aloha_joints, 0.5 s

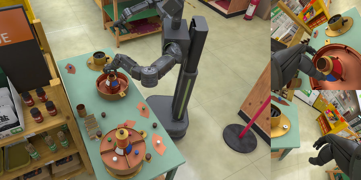R joints 113 77 -118 115 60 -60 59, 510 -360 173, 0 -1 -100, 98 -20 0, 34, tips 12 16 104, 20 62 105, 5 63 106, -8 34 56, -18 32 50. L joints 117 64 -124 125 66 -48 48, 482 208 172, 0 0 -100, -93 38 0, 74, tips 12 4 104, 20 -83 105, 5 -83 105, -8 -34 56, -18 -33 50. Torso joints 664. Base. Camera 246 1269 1170, 4 -68 -74, -100 -7 1
[2.034, 1.125, -2.160, 2.181, 1.156, -0.830, 0.843, 0.92, 0.012, 0.004, 0.104, 0.020, -0.083, 0.105, 0.005, -0.083, 0.105, -0.008, -0.034, 0.056, -0.018, -0.033, 0.050, 1.964, 1.340, -2.058, 2.014, 1.051, -1.056, 1.037, 0.42, 0.012, 0.016, 0.104, 0.020, 0.062, 0.105, 0.005, 0.063, 0.106, -0.008, 0.034, 0.056, -0.018, 0.032, 0.050, 0.664, 0.000, 0.000, 0.000]

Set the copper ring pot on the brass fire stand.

[1.948, 1.116, -2.173, 2.173, 1.039, -0.786, 0.908, 0.92, 0.013, 0.004, 0.104, 0.020, -0.083, 0.105, 0.005, -0.083, 0.105, -0.008, -0.034, 0.055, -0.018, -0.033, 0.049, 1.964, 1.340, -2.058, 2.014, 1.051, -1.056, 1.037, 0.42, 0.012, 0.016, 0.104, 0.020, 0.062, 0.106, 0.005, 0.062, 0.106, -0.008, 0.034, 0.056, -0.018, 0.033, 0.049, 0.664, 0.000, 0.000, 0.000]
